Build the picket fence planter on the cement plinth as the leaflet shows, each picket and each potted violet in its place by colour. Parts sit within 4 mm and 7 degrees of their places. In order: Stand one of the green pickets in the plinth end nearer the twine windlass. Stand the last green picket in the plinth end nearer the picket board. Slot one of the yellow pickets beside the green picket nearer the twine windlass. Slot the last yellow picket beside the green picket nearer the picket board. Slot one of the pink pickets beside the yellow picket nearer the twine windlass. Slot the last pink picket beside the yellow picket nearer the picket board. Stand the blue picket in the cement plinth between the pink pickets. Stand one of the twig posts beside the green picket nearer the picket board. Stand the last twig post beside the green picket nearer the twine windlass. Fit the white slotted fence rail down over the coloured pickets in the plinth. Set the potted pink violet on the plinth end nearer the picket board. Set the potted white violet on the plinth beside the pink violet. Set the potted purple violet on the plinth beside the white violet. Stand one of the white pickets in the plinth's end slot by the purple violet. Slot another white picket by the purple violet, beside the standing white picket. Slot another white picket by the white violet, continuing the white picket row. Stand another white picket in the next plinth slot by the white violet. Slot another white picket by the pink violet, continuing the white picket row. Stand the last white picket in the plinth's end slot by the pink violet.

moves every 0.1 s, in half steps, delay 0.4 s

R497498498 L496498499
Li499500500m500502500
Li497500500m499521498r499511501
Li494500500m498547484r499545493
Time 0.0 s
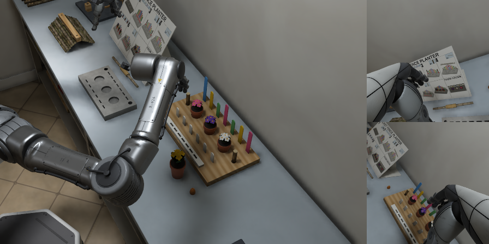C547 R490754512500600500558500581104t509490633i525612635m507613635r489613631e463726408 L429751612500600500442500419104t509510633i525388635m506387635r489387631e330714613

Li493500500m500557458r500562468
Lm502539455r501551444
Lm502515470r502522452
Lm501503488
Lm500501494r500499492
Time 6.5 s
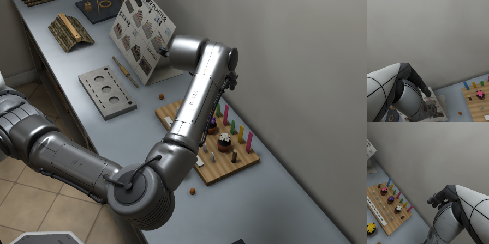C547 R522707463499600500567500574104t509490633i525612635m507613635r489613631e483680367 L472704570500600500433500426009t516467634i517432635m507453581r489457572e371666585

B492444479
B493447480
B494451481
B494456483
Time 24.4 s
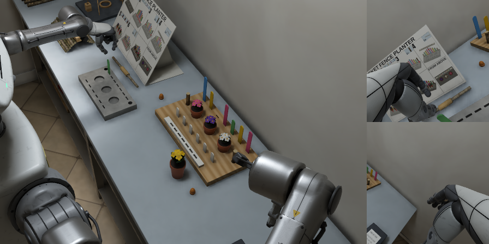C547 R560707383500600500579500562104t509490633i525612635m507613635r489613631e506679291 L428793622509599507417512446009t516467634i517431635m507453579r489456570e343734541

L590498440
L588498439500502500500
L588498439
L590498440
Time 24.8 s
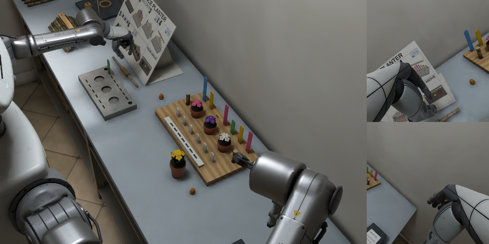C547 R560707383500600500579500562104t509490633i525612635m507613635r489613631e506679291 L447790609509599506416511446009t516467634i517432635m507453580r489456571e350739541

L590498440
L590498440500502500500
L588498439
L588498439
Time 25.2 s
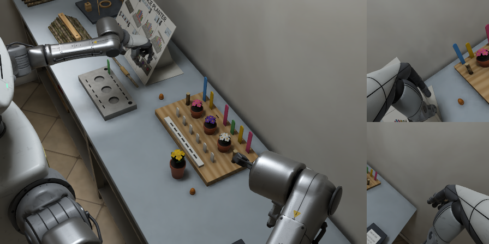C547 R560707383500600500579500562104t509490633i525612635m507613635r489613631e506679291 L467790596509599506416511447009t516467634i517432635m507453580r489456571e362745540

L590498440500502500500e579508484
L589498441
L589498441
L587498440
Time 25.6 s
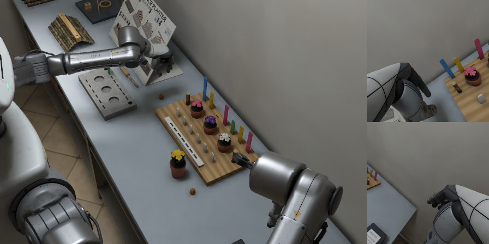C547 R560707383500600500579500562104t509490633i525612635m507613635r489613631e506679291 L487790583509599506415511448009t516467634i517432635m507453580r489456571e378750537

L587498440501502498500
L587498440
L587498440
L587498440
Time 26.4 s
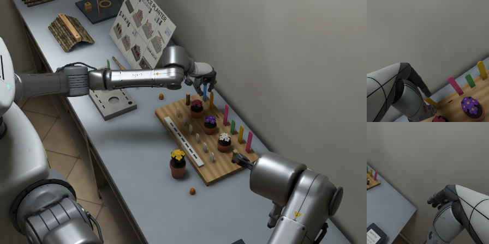C547 R560707383500600500579500562104t509490633i525612635m507613635r489613631e506680291 L527790557509599506414510449009t516467634i517432635m507453580r489456571e414752525

L539552472
L515550486
L501534498
L494516501501500498500
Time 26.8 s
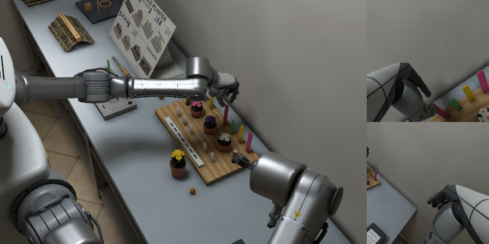C547 R560707383500600500579500562104t509490633i525612635m507613635r489613631e506680291 L546792545508600504414509450009t516467634i517432635m507453580r489456571e432747513

hold
L494498501
hold
hold
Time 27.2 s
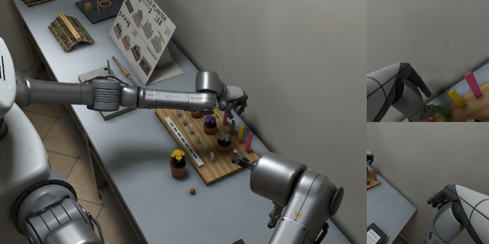C547 R560707383499600500579500562104t509490633i525612635m507613635r489613631e506679291 L552802541508600505414510450009t516467634i517432635m507453580r489456571e440747505

hold
L493498502
L492498501
hold
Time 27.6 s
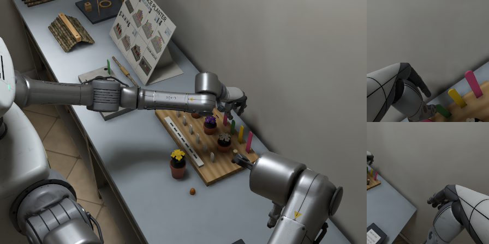C547 R560707383500600500579500562104t509490633i525612635m507613635r489613631e506680291 L552802541509599505414510450009t516467634i517432635m507453580r489456571e439747505

L496496499
hold
L496500499
L496510499
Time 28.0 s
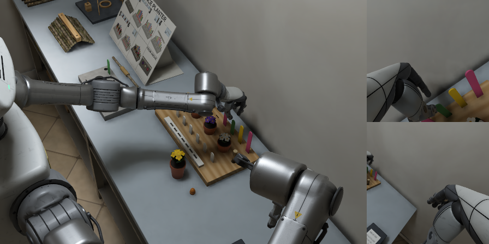C547 R560707383499600500579500562104t509490633i525612635m507613635r489613631e506680291 L552802541509599505414510450009t516467634i517432635m507453580r489456571e439747505

L498522499
L498528499
L496530499
L496526499
L496518499
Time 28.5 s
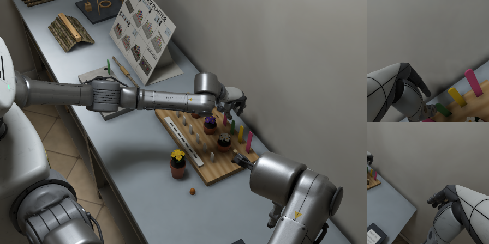C547 R560707383499600500579500562104t509490633i525612635m507613635r489613631e506680291 L552803541509599505414510450009t516467634i517432635m507453580r489456571e439748505

L494508498
hold
hold
hold
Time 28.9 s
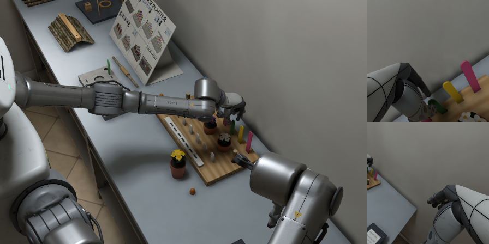C547 R560707383499600500579500562104t509490633i525612635m507613635r489613631e506680291 L552810541509599505414510450009t516467634i517432635m507453580r489456571e441748501

hold
Li500501500
Lt500496500i500504500
hold
Li500504500
Lt500497500i500504500
Lt500497500i500504500
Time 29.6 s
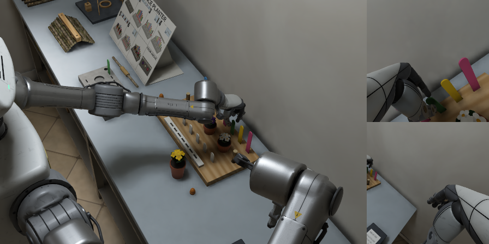C547 R560707383499600500579500562104t509490633i525612635m507613635r489613631e506680291 L552812541509599505414510450009t516467634i517432635m507453580r489456571e442748501

Lt501497500i501505500
Lt501497500i501505500
Lt501497500i501505500
Lt500497501i500504500
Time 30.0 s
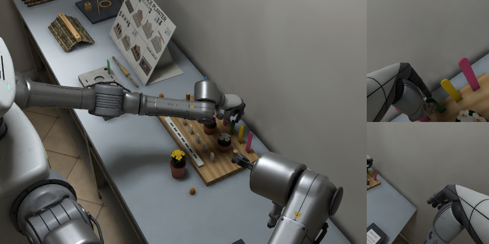C547 R560707383499600500579500562104t509490633i525612635m507613635r489613631e506680291 L552812541509599505414510450002t516463634i517437635m507453580r489456571e442748501

Lt500494498i501508497
Lt502477490i504524488m500500497r500500497
Lt505462479i508536477
Lt506457475i509538473m500500496r500500497
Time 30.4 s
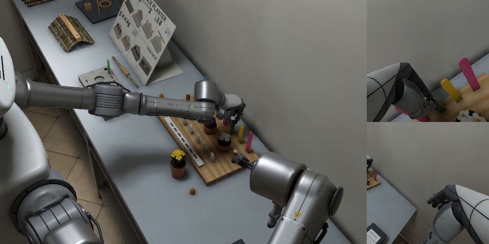C547 R560707383499600500579500562104t509490633i525612635m507613635r489613631e506680291 L552812541509599505414510450000t517460634i518442636m507453580r489456571e442748501

L496494499t506458475i509540472m500500497r500500497
L496480499t506459476i509540473m500500497r500500497
L496466499t505460476m500500497r500500497e495490516
L496452499t505460476i509541472m500500497r500499497e493488522
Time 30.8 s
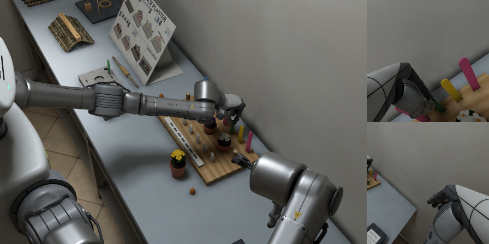C547 R560707383499600500579500562104t509490633i525612635m507613635r489613631e506680291 L552812541509599505414510450000t517458634i519445635m507453578r489456569e442748501

L494440501t505460476m500500497r500499497e494484521
L496420499t505460477m500500497r500499497e495480524
L494404501t505460477m500500497r500499497e494474531
L482396507t505460477m500499498
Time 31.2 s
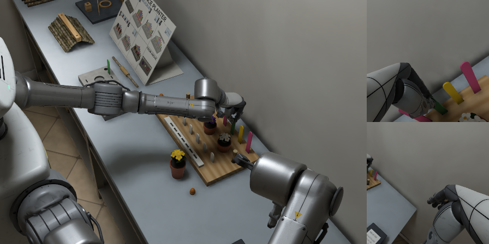C547 R560707383499600500579500562104t509490633i525612635m507613635r489613631e506680291 L552808541509599505414510450000t517457633i518444635m507453574r489456565e440748503

L466398512t505460477m500499498r500499499
L440416523t505460477m500499499
L418440533t505460477
L405466541t505460477
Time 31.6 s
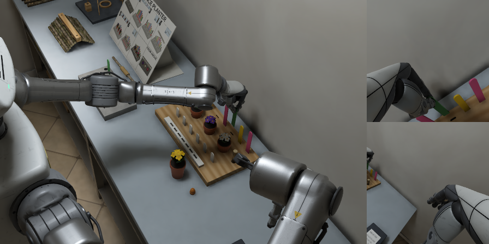C547 R560707383499600500579500562104t509490633i525612635m507613635r489613631e506680291 L552792541509599506414511450000t517456633i518444635m507453570r489455561e437745510

L398486543t505460477
L395498544t505460477e413516543
L395500544499498502500t505460477e411512539
L395500544t505460477e410510533
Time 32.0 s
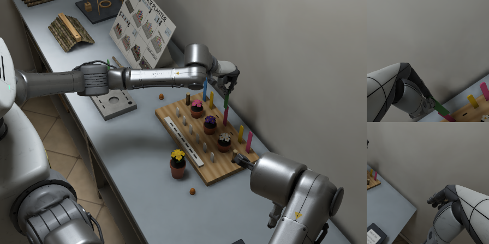C547 R560707383499600500579500562104t509490633i525612635m507613635r489613631e506680291 L541774546510599506414511450000t517456633i518444635m507452568r489454560e427745521

L395500544t505460477e410508530
L395500544t505460477
L394502545t505460477
L394502545t505460477
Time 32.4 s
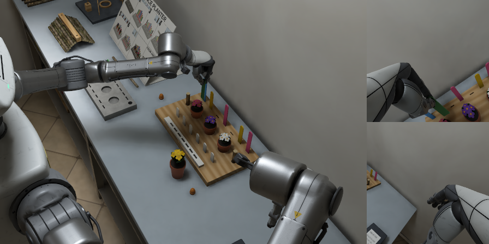C547 R560707383499600500579500562104t509490633i525612635m507613635r489613631e506680291 L519772555510599506414511450000t517456633i518444635m507452568r489454560e407749530

L395500544t505460477i509542472
L397500545t505460477
L397500545t505460477
L395504544t505461477
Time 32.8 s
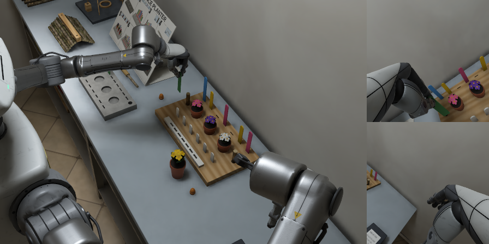C547 R560707383499600500579500562104t509490633i525612635m507613635r489613631e506680291 L497772564510599506415511449000t517456633i518444635m507452568r489454560e386750536

L396510542500498500500t505461477
L402524541t505461477
L410542537t505461477
L424564531t505461477
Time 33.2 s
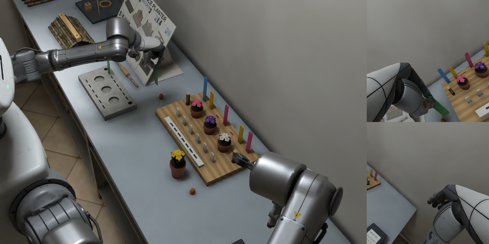C547 R560707383499600500579500562104t509490633i525612635m507613635r489613631e506680291 L475773574509599506414511449000t518456633i518444635m507452568r489454560e365748538

L439584525t505461477
L461594516t505461477
L477592508t505461477
L489574502t505461477
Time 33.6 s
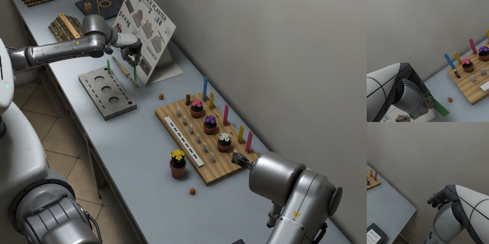C547 R560707383499600500579500562104t509490633i525612635m507613635r489613631e506680291 L454778582510599506415511449000t518456633i518444635m507452568r489454560e346746536

L494550501t505461477
L498524499t505461477
Lt505461477i510543471
Lt505461477
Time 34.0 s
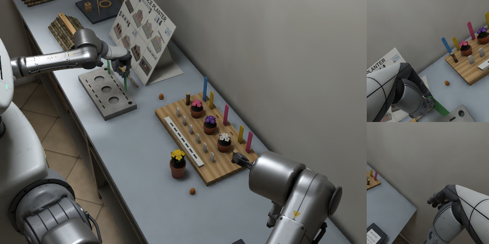C547 R560707383500600500579500562104t509490633i525612635m507613635r489613631e506679291 L445797586509599505415511449000t518456633i518444635m507452568r489454560e340752531

Lt505461477
Lt505461477
Lt505461477
L498500499t505461477
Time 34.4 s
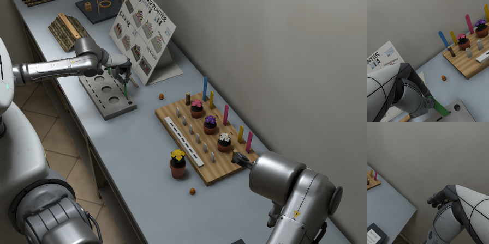C547 R560707383500600500579500562104t509490633i525612635m507613635r489613631e506679291 L445804586509599506415511449000t518456633i518444635m507452568r489454560e341755529

L500500497t505461477
Lt505461478
Lt505461478
Lt505461478i510543471
Lt504461478
L497500500501498496500t504461478
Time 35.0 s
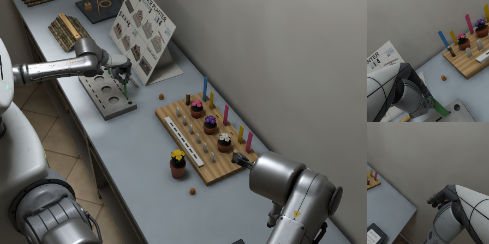C547 R560707383500600500579500562104t509490633i525612635m507613635r489613631e506679291 L445804586509599506415511449000t518456633i518444635m507452568r489454560e341755528

L497506500504494491500t504461478
L496510499504494491500t504461478
L497510498t504461478
L498508499t504461478
L498510499t504461478
L500510500t504461478
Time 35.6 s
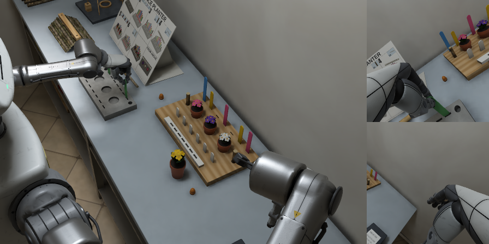C547 R560707383500600500579500562104t509490633i525612635m507613635r489613631e506679291 L445805586512599507416514447000t518456633i518444635m507452568r489454560e341757527

L500508500499500502500t504461478
L500506500498500503500t504461478
L500508503498500503500t504461478
L503508502498500503500t504461478
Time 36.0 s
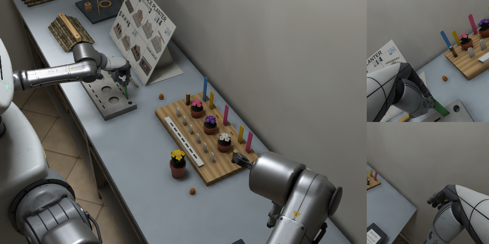C547 R560707383500600500579500562104t509490633i525612635m507613635r489613631e506679291 L445807586514599508417516446000t518456633i518444635m507452568r489454560e341759525

L502508501496500505500t504461478
L500506500t504461478
L500502500499500502500t504461478
Lt504461478
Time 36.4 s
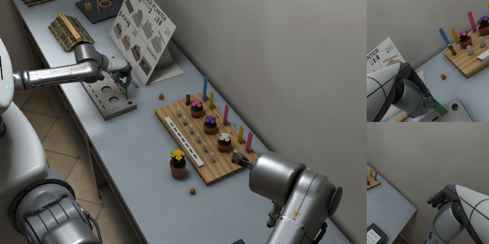C547 R560707383500600500579500562104t509490633i525612635m507613635r489613631e506679291 L446810587512599507417514446000t518456633i518444635m507452568r489454560e342759525

Lt504461478
Lt504461478
Lt501479491i504524488
L497500500t500501500i500501500
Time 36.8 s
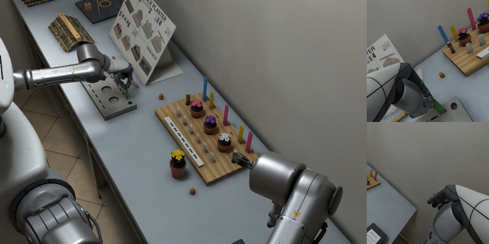C547 R560707383500600500579500562104t509490633i525612635m507613635r489613631e506679291 L446811587510599505417511446000t518456633i518444635m507452568r489454560e344759526

Li499499500
Li499499500
Lt500499499
Lt500500499i500500499
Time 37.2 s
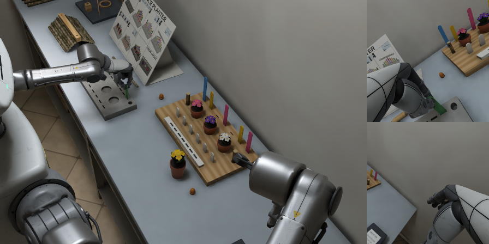C547 R560707383500600500579500562104t509490633i525612635m507613635r489613631e506679291 L446811587510599505417511446000t517457633i519444635m507452568r489454560e344759526

L498490499t500504500i500495499m500500501
L498474499t499509501i499489499m500499504r500502505
L498456499t499509501i499489500m500500505r500501506
L500444497t499505501i499494501m500503506r500501506
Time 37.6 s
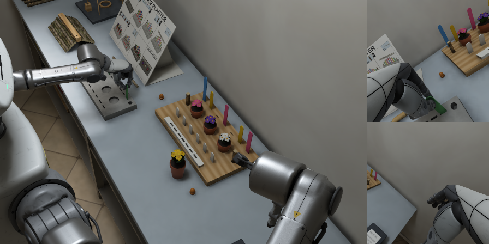C547 R560707383500600500579500562104t509490633i525612635m507613635r489613631e506679291 L446811587510599505417511446000t517459633i518442636m507452568r489454560e344759526

L510432497t500501500m500502506r500501506
L531418496i500501500m500500505
L557424490500502500500t500499500m500499504r500501503
L584448488
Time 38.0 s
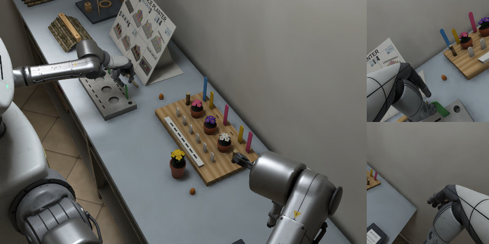C547 R560707383500600500579500562104t509490633i525612635m507613635r489613631e506679291 L446805587510599505417511446010t516467634i517431635m507452573r489455566e343757528

L601472485499502502500
L609488484
L608496483502502501500
L608498483503502500500
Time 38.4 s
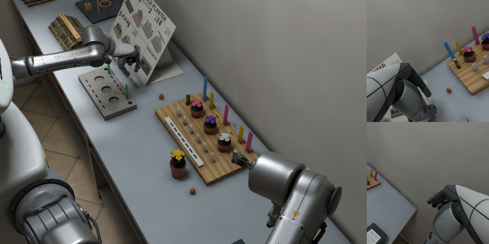C547 R560707383500600500579500562104t509490633i525612635m507613635r489613631e506679291 L455790586510599505416511446009t516467634i517432635m507453579r489457571e347752533

L608496483501502498500
L608498483
L608498483501502498500
L608500483
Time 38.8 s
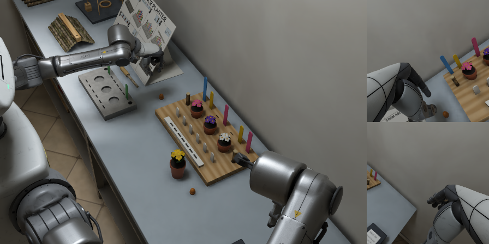C547 R560707383500600500579500562104t509490633i525612635m507613635r489613631e506679291 L479788583508600505415510448009t516467634i517432635m507453580r489457571e369753535

L608500483
L608498483503502500500
L599508484
L584528488
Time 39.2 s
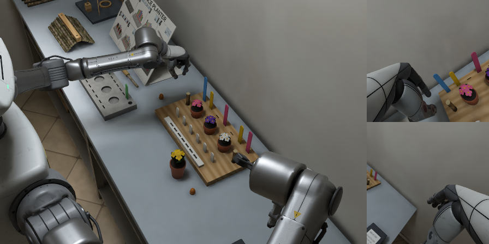C547 R560707383500600500579500562104t509490633i525612635m507613635r489613631e506680291 L503787579509600504415510449009t516467634i517432635m507453580r489457571e392752533

L559542491
L528546496
L504536501
hold
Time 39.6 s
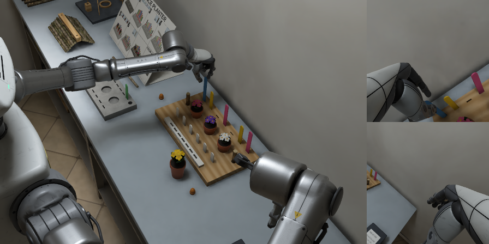C547 R560707383500600500579500562104t509490633i525612635m507613635r489613631e506680291 L526789576508600504414509450009t516467634i517432635m507453580r489457571e416746527

L493504500
hold
hold
hold
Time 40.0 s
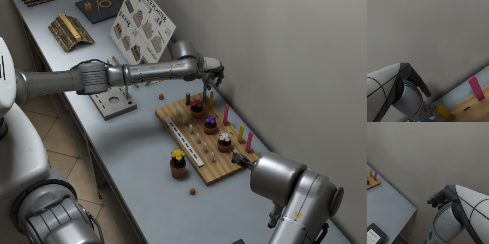C547 R560707383499600500579500562104t509490633i525612635m507613635r489613631e506680291 L532797575508600505414510450009t516467634i517432635m507453580r489457571e427744521

hold
hold
hold
L494510498
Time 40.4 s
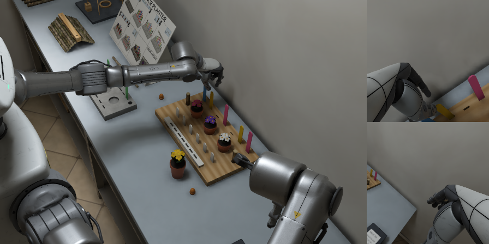C547 R560707383499600500579500562104t509490633i525612635m507613635r489613631e506680291 L532798575509599505414510450009t516467634i517432635m507453580r489457571e427745521

L494524498
L494532498
L496532499
L496528499
L496518499
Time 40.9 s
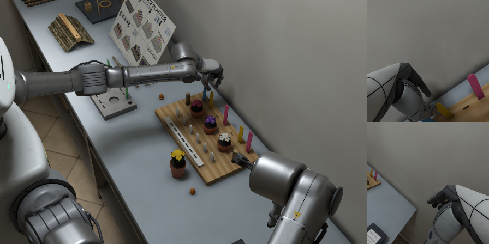C547 R560707383500600500579500562104t509490633i525612635m507613635r489613631e506680291 L532800575509599505414510450009t516467634i517432635m507453580r489457571e427745520

L496508499
hold
hold
hold
